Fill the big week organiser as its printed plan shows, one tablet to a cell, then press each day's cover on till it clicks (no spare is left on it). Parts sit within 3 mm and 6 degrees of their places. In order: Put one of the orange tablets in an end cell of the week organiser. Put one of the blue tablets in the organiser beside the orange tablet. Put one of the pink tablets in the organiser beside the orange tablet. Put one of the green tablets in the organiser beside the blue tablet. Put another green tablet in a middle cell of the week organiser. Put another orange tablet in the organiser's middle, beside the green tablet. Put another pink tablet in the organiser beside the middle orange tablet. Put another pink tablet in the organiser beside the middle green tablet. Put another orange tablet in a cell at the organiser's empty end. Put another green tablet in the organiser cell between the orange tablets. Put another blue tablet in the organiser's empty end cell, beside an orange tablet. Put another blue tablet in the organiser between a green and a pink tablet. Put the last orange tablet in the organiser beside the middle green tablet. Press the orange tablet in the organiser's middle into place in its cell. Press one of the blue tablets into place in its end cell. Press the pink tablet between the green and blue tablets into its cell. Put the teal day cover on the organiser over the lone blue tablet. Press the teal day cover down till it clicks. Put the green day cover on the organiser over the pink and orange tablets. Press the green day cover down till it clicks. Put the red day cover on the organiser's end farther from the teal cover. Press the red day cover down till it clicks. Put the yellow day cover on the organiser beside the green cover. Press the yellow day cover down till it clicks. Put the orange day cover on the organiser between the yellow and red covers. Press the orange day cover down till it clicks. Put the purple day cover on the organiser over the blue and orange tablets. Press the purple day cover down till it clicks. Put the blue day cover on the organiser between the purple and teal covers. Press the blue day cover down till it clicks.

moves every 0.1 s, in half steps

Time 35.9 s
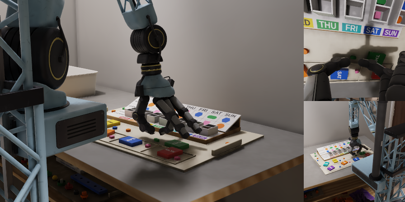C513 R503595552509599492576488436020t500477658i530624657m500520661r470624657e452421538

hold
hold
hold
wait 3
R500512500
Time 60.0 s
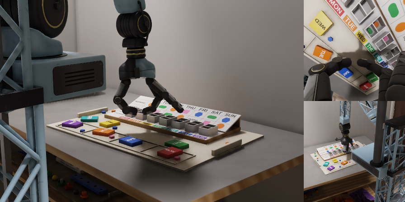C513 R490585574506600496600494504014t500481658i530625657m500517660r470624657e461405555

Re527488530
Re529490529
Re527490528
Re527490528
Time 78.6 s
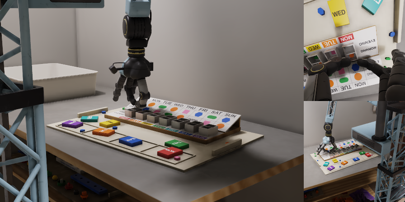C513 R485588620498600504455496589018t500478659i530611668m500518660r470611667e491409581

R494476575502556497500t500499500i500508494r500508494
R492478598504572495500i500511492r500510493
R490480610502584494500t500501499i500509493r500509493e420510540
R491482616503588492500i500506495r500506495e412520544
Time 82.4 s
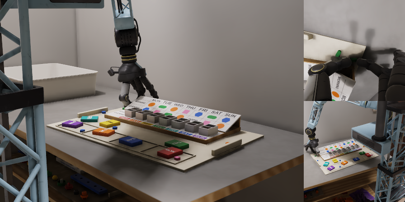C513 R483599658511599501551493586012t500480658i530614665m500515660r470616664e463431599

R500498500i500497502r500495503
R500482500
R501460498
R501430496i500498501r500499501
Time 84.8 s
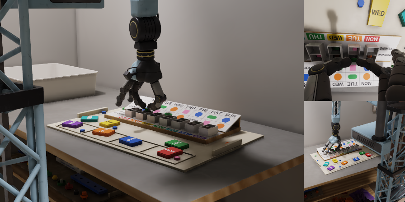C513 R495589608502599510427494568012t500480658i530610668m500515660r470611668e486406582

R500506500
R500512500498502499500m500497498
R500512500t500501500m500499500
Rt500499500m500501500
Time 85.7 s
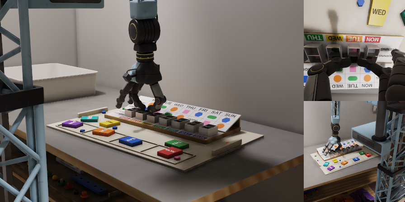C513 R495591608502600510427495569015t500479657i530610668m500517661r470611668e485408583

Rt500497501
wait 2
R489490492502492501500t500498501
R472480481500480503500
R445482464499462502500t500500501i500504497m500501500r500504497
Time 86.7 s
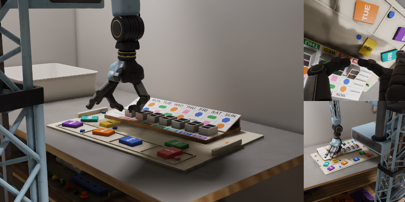C513 R475589595496600507403494525018t500478658i530620660m500519661r470621660e466404589

R388520429494420501500t500501500e406520532
R393520433494424501500i500502498r500501499e406522530
R402520437493430500500e406524525
R418516449496442499500i500501499r500501499e408522519
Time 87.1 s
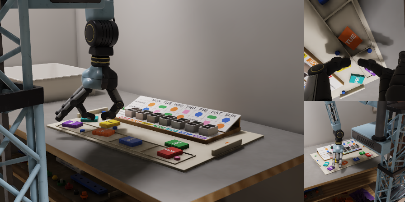C513 R454592582493600500404494473017t500479658i530624657m500519661r470623658e446409595

R437514461496454499500r500502498e415520514
R461510476497470500500e437516508
R478508486497484500500
R492504494
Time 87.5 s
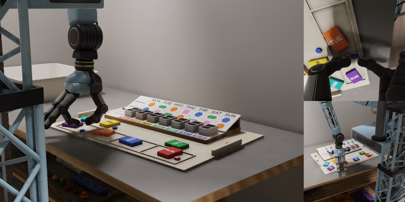C513 R444595576494600497413493451017t500479658i530625657m500519661r470623659e432412597

R498502499500498500500
Rr500503497
hold
hold
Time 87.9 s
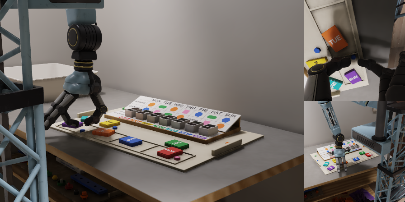C513 R444595576494600497414493450017t500479658i530625657m500519661r470622659e431413597

hold
hold
R503502500500502500500
R506506499500504500500
R506512499
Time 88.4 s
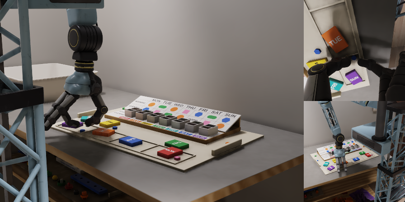C513 R445596576494600497413493452017t500479658i530625657m500519661r470622659e432413597

R503516500
R500518500
R500514500
R500508500
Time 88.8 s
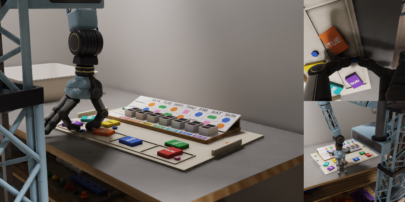C513 R445599576494600497413493452017t500479658i530625657m500519661r470622659e432417598

hold
Rm500500499
Rt500501500m500497499r500502498
Rt500505500m500495500
Rm500495500
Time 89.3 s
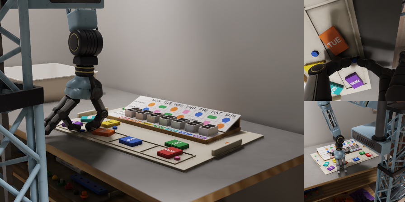C513 R445599576494600497413493452015t500479658i530625657m500517660r470622660e431417598

Rt500504500m500495500
Rt500499500m500499500
Rt500500499i500497503m500497498r500501499
Ri500493506r500499501
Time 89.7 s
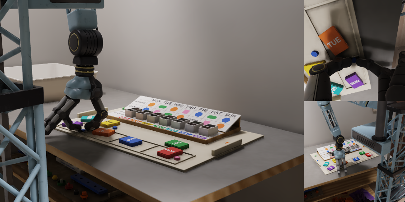C513 R445599576494600497413493452010t500482658i530623658m500514660r470621661e431417598

Rt500502499i500493506m500496498r500498502
Ri500493506r500498502
Ri500494505r500498502
Ri500496503
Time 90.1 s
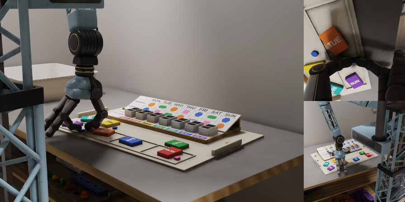C513 R445599576494600497413493452009t500482658i530615665m500514660r470618663e431417598

Ri500500499r500499501
R505494504i500501499
R513484512500502500500i500498501
R529474529500506500500i500496503
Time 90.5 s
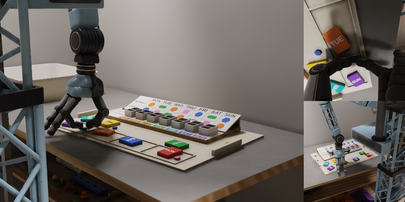C513 R446598577494600497413493452009t500482658i530615665m500514660r470617664e433415598

R547470545500508500500
R558470556500510500500
R560476557500510500500
R559478559501510498500
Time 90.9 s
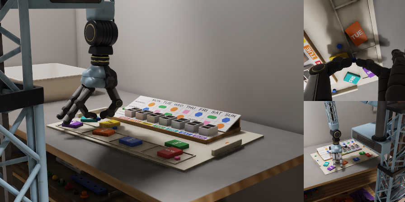C513 R456592587494600497410494458009t500482658i530611668m500514660r470617664e454407593

R559480559501510498500
R559482559501510498500
R560484557501508498500
R560486560503510500500e600502460
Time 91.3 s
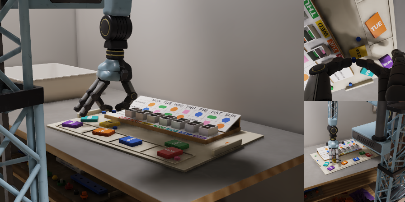C513 R469588600496600498407495464009t500482658i530611668m500514660r470617664e477405585

R564486565503510500500e591508461
R562494561500510500500e575516469
R550502550500508500500e556522479
R531508533e532520491
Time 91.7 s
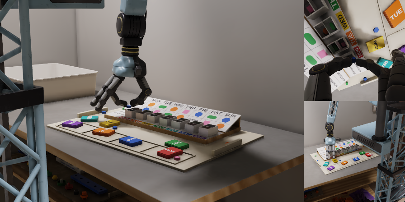C513 R479587610496600498405495470009t500482658i530611668m500514660r470617664e493407578

R515510516503504500500e513514500
R506510505
hold
R500500500
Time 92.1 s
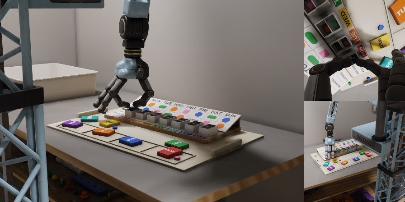C513 R481589612496600499404496471009t500482658i530611668m500514660r470617664e495410578

hold
hold
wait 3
R498506499498504499500
R498512499498506499500t500502499m500498499
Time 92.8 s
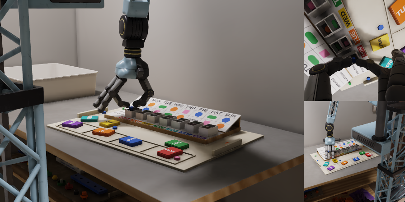C513 R481589612496600499404496472009t500482658i530611668m500514660r470617664e494410579

R498510499498506499500t500501500m500499500
R500504500t500499500m500501500
hold
Rt500498500m500502500
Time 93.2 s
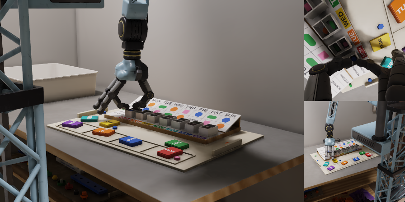C513 R481591612497600499403496475010t500481658i530611668m500515660r470617664e493411580

Rt500497500i500506496m500504500r500503497
Rt500498500i500510493r500505495
Ri500510492r500505496
Ri500507494r500509492
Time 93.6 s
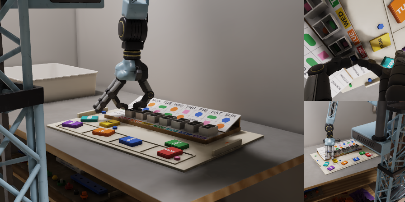C513 R481591612497600499403496474016t500479658i530618663m500518660r470617664e493411580

Ri500505496
Rr500505496
Rr500505496
Ri500501499r500503497
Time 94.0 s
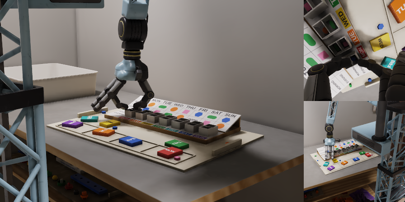C513 R481591612497600499403496474017t500479658i530623658m500519660r470624658e493411580

Rr500501499
R498494493r500501499
R492486481499498502500
R481484456496494502500
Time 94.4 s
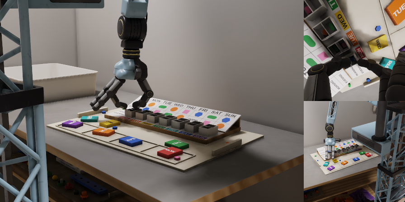C513 R480589610496600498404496474017t500479658i530623658m500519660r470623659e493409579

R471490429493490500500
R461504409490486500500
R457512403490486500500
R463520413490488500500
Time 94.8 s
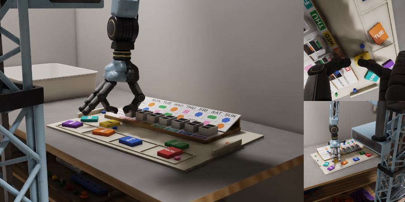C513 R474589595496600493406494466017t500479658i530623658m500519660r470623659e485406582

R473526432493490500500
R483526460
R493522480497496500500
R498514493
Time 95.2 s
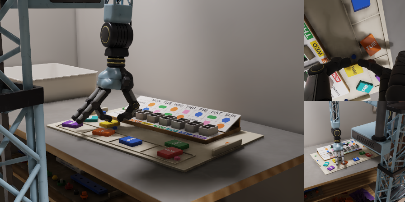C513 R470594585497599489408493462017t500479658i530623658m500519660r470623659e476409588

hold
hold
hold
hold
hold
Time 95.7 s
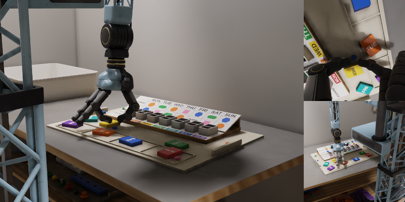C513 R470595585497599489408493462017t500479658i530623658m500519660r470623659e476410588

hold
hold
R501510498500502500500
R501520498500504500500
R501524498
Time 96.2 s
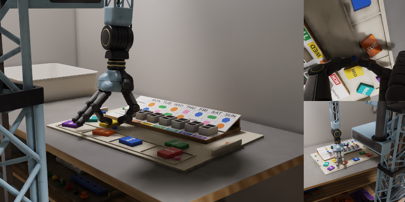C513 R470597584497599489407493463017t500479658i530623658m500519660r470623659e476412589

R500516500
R500508500
hold
hold
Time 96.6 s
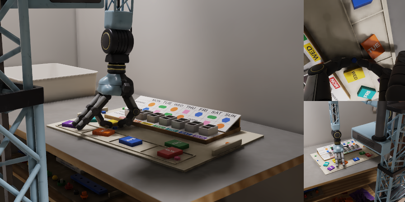C513 R470599584497599489407493463017t500479658i530623658m500519660r470623659e475414590

Rt500502500m500498500r500502498
Rt500505500m500495500
Rm500495500
Rt500504500m500495500
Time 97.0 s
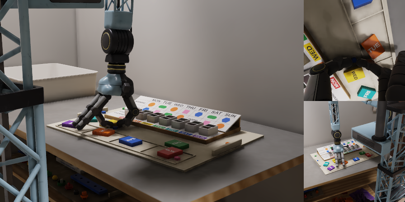C513 R470599584497599489407493463010t500482658i530623658m500515660r470622659e475414590

Rt500499500m500499500
Rt500500499i500499500m500497498r500501499
Ri500497502r500498502
Rt500502499i500497503m500496498r500497503
Ri500499501r500497502
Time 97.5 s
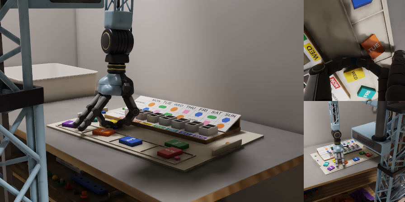C513 R470599584497599489407493463009t500482658i530618663m500514660r470621661e475414590

Rm500497499r500497502
Ri500499501r500497502
Rr500495504
R508494499500504500500r500494504
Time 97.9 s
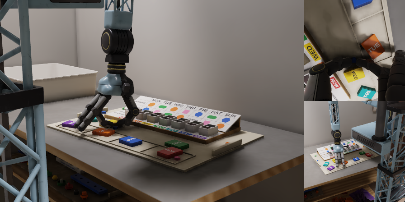C513 R470599584497599489407493463009t500482658i530617663m500514660r470616664e475414590

R521482498500512500500
R545472496501526498500
R571466495501540498500
R598466493498554499500
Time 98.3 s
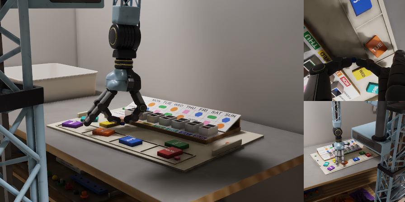C513 R477594584496599490402494479009t500482658i530617664m500514660r470611667e485410584

R618464493500566500500e618472416
R628466488500572500500e607474413
R633466489501578498500e604480408
R634472490500578497500
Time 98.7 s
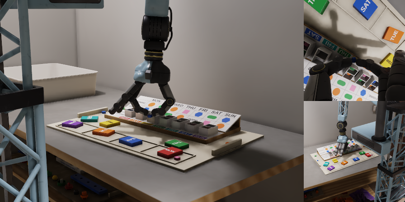C513 R501587583493599493404495526009t500482658i530617664m500514660r470611667e507404567

R622484491498570499500
R601496495498558499500
R575508496501544498500
R548518496501528498500
